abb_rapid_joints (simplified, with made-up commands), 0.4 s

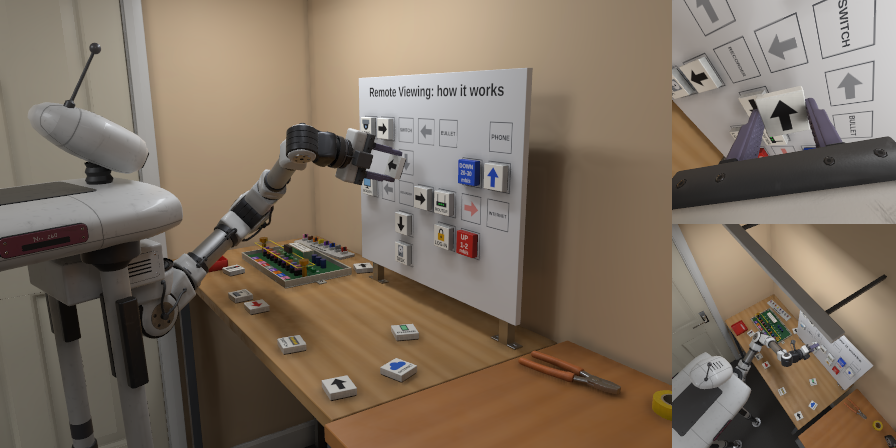R joints -9 114 51 101 130 97 -146, 680 -351 353, 89 -35 -28, 23 -19 96, 49. Torso joints 433. Base. Camera -317 -1136 523, 70 68 -23, 69 -72 -3
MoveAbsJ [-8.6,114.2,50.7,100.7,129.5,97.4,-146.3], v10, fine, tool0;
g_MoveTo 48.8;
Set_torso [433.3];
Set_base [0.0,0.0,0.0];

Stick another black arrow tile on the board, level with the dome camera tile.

MoveAbsJ [-2.2,115.3,53.5,94.6,146.8,93.3,-148.6], v200, fine, tool0;
g_MoveTo 38.9;
Set_base [-0.2,0.1,0.0];
